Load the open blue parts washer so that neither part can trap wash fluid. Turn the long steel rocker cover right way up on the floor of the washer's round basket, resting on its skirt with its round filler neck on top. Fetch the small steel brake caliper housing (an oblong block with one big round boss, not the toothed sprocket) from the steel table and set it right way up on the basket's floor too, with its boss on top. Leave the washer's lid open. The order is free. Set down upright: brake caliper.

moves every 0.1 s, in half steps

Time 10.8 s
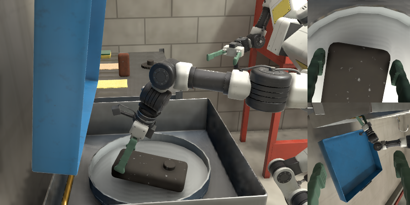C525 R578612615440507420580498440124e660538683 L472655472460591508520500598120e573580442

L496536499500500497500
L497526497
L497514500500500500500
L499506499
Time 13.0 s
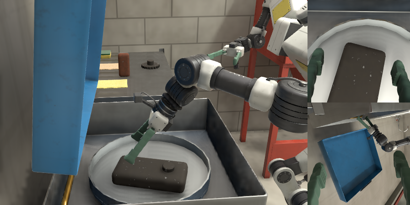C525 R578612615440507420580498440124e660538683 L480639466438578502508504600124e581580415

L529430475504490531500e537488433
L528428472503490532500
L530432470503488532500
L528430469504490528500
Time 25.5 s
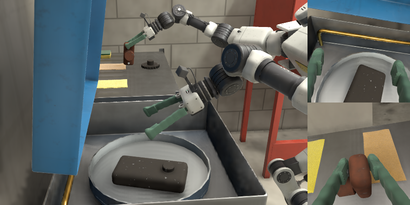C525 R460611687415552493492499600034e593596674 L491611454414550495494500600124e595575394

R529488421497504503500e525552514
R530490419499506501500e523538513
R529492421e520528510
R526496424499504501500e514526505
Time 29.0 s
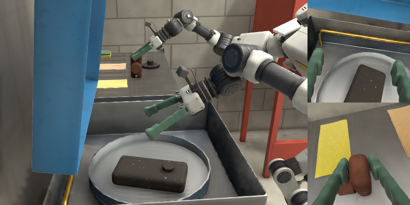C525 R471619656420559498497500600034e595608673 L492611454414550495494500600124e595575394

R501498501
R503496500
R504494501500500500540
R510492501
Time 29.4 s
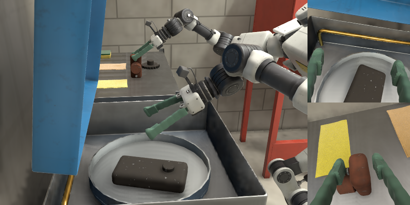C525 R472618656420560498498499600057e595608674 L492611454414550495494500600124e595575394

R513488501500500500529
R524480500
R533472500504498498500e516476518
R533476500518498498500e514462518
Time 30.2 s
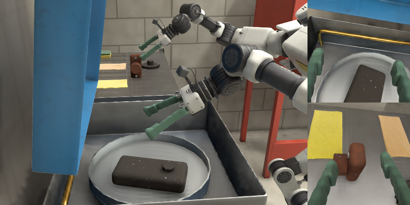C525 R482614656422560515491464593079e599597678 L492611454414550495494500600124e595575394

R517510491553490489500e484458491
R514508488552488488500e481458485
R512508487550486486500e479462484
R512510484550484486500e479464484
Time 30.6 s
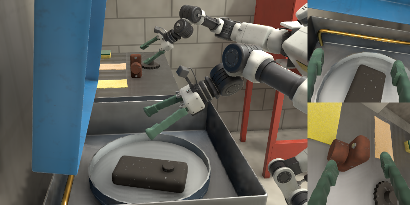C525 R485616653424557531478433571079e596588676 L492611454414550495494500600124e595575394

R509508481550484486500e477464481
R509510478548482487500e479466478
R507510477546482485500e478462480
R505512474545478487500e485462481
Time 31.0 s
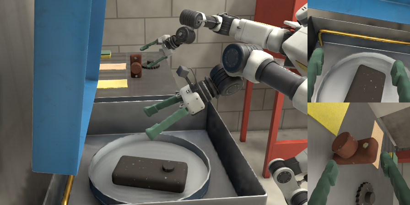C525 R487618648424551540463415538079e592580672 L492611454414550495494500600124e595575394

R502514472543476488500e490466488
R500518470539472493500e504476496
R500522473532470494500
R499520480522476496500
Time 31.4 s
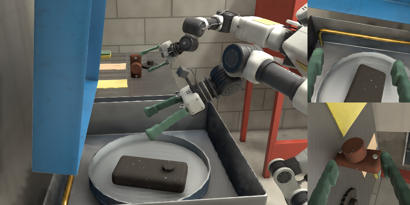C525 R487622642419545538454411505079e592576671 L492611454414550495494500600124e595575394

R498512487514484499500
R498506493507490501500
hold
R500500500
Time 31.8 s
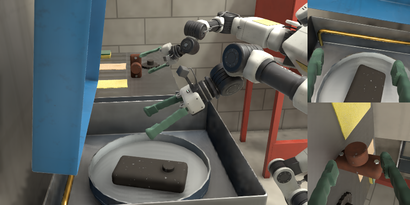C525 R487623641416543535454411498079e594578674 L492611454414550495494500600124e595575394

hold
hold
hold
R500502500
R499504501
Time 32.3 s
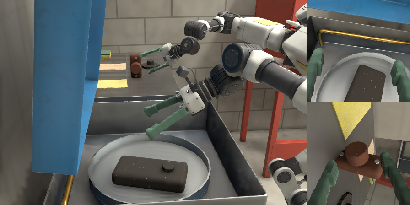C525 R487623641416543535454411498079e594578674 L492611454414550495494500600124e595575394

hold
hold
hold
R493504502
R485508505
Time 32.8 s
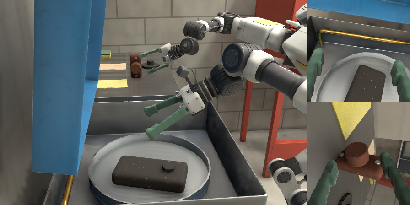C525 R486624642416543535454411498079e594578674 L492611454414550495494500600124e595575394

R475514510500498500500
R467520513500496500500
R461522516500496500500
R461520516500496500500
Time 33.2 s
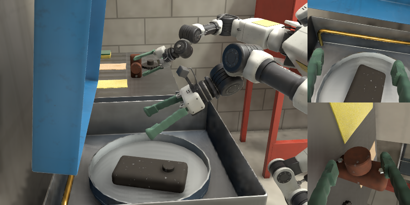C525 R478629644416543533454411497079e594581674 L492611454414550495494500600124e595575394

R465518514
R474514511
R483510506
R489504503
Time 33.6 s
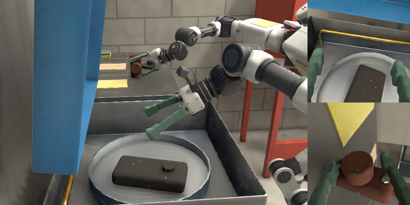C525 R473631647416543533454411497079e594583674 L492611454414550495494500600124e595575394

hold
R500500500
hold
hold
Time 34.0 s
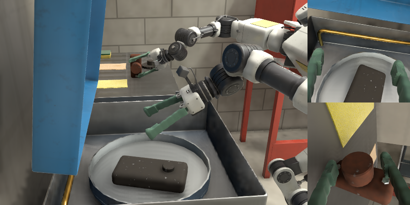C525 R473631647416543532454411497079e594583674 L492611454414550495494500600124e595575394

R500500500500500500461
hold
hold
hold
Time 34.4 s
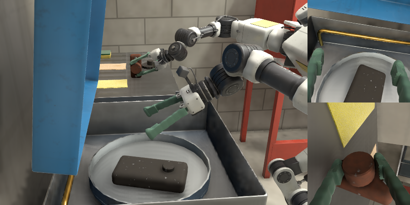C525 R473632647416543532454412497055e594583674 L492611454414550495494500600124e595575394

hold
hold
Re499490499
R497492503494500500500
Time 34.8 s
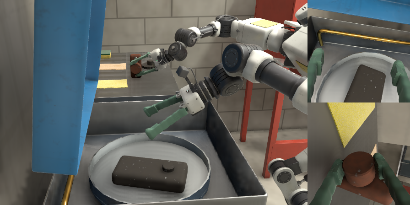C525 R473632647416543532454411498054e593582674 L492611454414550495494500600124e595575394

R499490507487502499500
R499488516479504500500
R500486521472504498500
R500488524467504497500
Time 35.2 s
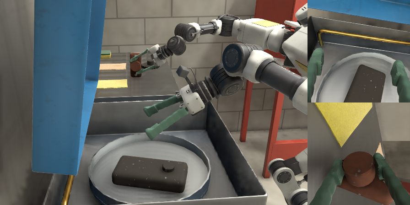C525 R472630650417550525452413515054e596582676 L492611454414550495494500600124e595575394

R500488527464506497500
R498492528463506496500
R497494527464506495500
R497496527466504496500
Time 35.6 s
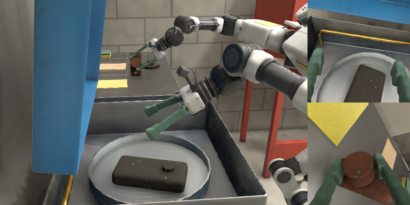C525 R472627656420559513451423541054e600582679 L492611454414550495494500600124e595575394

R498500526466504496500
R497502527464504495500e512500508
R495504526464504495500e509498505
R497506524464504495500e504504504
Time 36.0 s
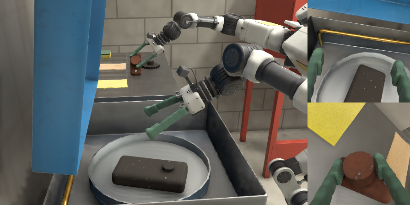C525 R472627662423564498449441563054e603582681 L492611454414550495494500600124e595575394

R497508524467504494500e506506503
R497510524467504494500e500506500
R497512524467504494500
R497510524469504496500
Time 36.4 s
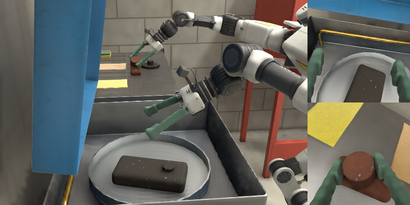C525 R471629668427565481448464577054e603583681 L492611454414550495494500600124e595575394

R497502519470502497500
R499482507474502498500
R502456491477502498500
R508432467477500501500
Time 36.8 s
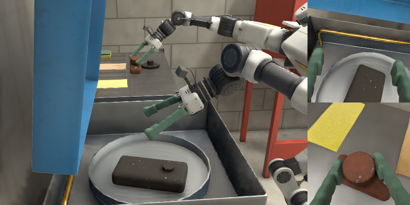C525 R471626668429563468448483584054e600584679 L491611454414550495494500600124e595575394

R516422444477496501500
R519432423479492500500
R519446411479490500500
R520460401484490499500e509502505
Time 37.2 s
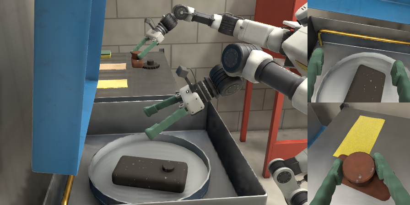C525 R475615651432557454443497582054e601583680 L491611454414550495494500600124e595575394

R521460400490490502500e507498507
R521462397496488502500e500494500
R521468397497488500500e494494495
R518476397500488500500e488498489
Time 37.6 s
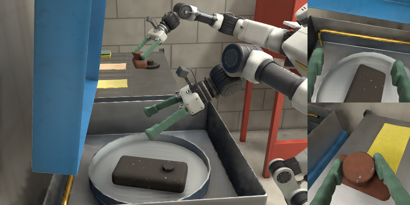C525 R479610629436556448437500577054e601582680 L491611454414550495494500600124e595575394

R518476397499488501500e488498489
R522480398499490501500e484496491
R524482397500490500500e481498485
R519482396500488500500e474498479
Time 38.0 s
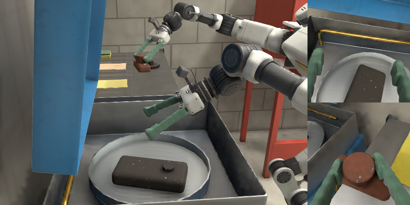C525 R483607606440556443431500572054e598582677 L491611454414550495494500600124e595575394

R518486397499488501500e474498479
R520490399499490501500e472498477
R522492398500490500500e472494474
R521494397500488500500e466496469
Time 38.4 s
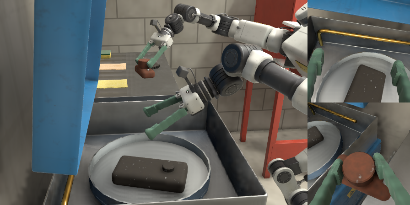C525 R487607584445556438425500567054e591582672 L491611454414550495494500600124e595575394

R520496399500488500500e466498466
R520498399499488501500e463498463
R521502397499490501500e463500461
R521506397500490500500e460500455
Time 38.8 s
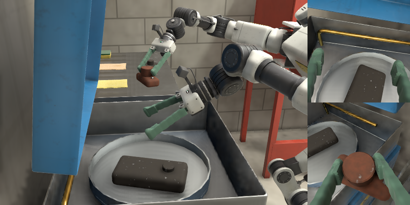C525 R490609561450556434420500560054e583582663 L491611454414550495494500600124e595575394

R521510400501490499500e461498451
R520514401504488498500e462498446
R520514401504488498500e460496439
R520522404503490497500e462500441
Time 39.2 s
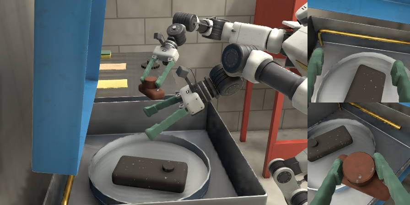C525 R494613539457559432415499553054e574582651 L492611454414550495494500600124e595575394

R518526406503494497500e463502437
R517536410506496497500e466506434
R517536410504496498500e470506435
R518550419506498497500e473512435
